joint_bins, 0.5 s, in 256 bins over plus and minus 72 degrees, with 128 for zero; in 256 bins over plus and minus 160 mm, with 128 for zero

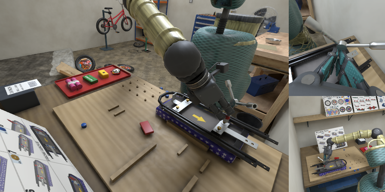R joints 127 3 66 87 -4 -68 91, 549 315 125, -57 41 -71, 59 81 0, 7. Torso joints 404. Camera 978 428 415, -55 -62 -56, -77 64 5

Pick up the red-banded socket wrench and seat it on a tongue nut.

128 128 128 129 128 129 128 1 128
